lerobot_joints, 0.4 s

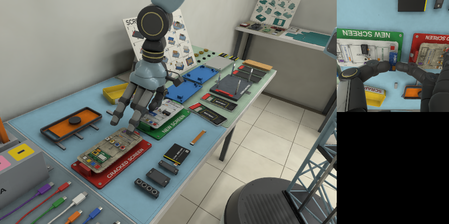R joints 2 51 -4 103 10 25 -65, 719 -54 870, 2 2 -100, 63 78 3, 11, tips 0 -18 157, 30 118 162, 0 16 160, -30 118 163. Torso joints 624. Camera 740 554 1285, -12 -82 -56, -99 7 10
{"j1.pos": 2.3, "j2.pos": 51.2, "j3.pos": -3.8, "j4.pos": 103.0, "j5.pos": 9.8, "j6.pos": 25.0, "j7.pos": -64.6, "grip.pos": 7, "thumb_x.pos": 0.0, "thumb_y.pos": -18.4, "thumb_z.pos": 157.4, "index_x.pos": 30.3, "index_y.pos": 118.3, "index_z.pos": 162.3, "middle_x.pos": 0.0, "middle_y.pos": 15.7, "middle_z.pos": 159.9, "ring_x.pos": -30.3, "ring_y.pos": 118.0, "ring_z.pos": 162.7, "t1.pos": 623.9}

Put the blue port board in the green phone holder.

{"j1.pos": 10.6, "j2.pos": 48.8, "j3.pos": -2.1, "j4.pos": 110.1, "j5.pos": 7.9, "j6.pos": 20.7, "j7.pos": -70.6, "grip.pos": 6, "thumb_x.pos": 0.0, "thumb_y.pos": -17.9, "thumb_z.pos": 157.1, "index_x.pos": 30.3, "index_y.pos": 118.2, "index_z.pos": 162.4, "middle_x.pos": 0.0, "middle_y.pos": 13.8, "middle_z.pos": 158.9, "ring_x.pos": -30.3, "ring_y.pos": 118.2, "ring_z.pos": 162.4, "t1.pos": 623.9}
